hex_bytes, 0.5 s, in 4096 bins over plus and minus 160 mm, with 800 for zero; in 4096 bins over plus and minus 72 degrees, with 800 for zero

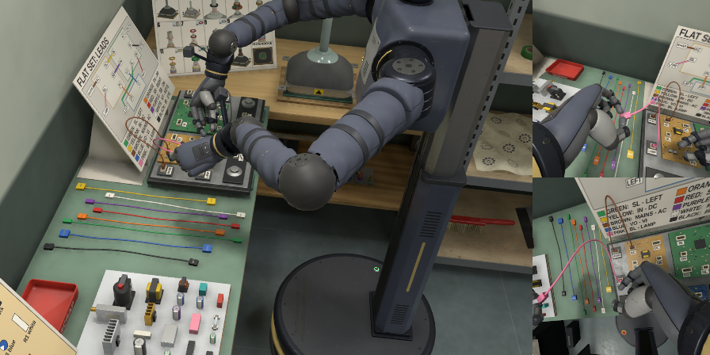R -85 961 1292, 24 60 -76, -62 70 36, 11, tips 15 28 124, 15 66 125, 7 43 74, -10 40 66, -21 39 59. L -119 931 1141, -17 74 65, 91 -13 40, 2, tips 19 -34 106, 19 -56 108, 6 -45 63, -10 -43 56, -22 -42 51. Base. Camera 1899, 5 65 76, 100 -7 0

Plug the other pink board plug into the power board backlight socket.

ADD5DD999A4A943AD3E2180080080080080080080080080080080080080080080080280B805806810801FFF800800800800800800800800800800800800800800800800800800
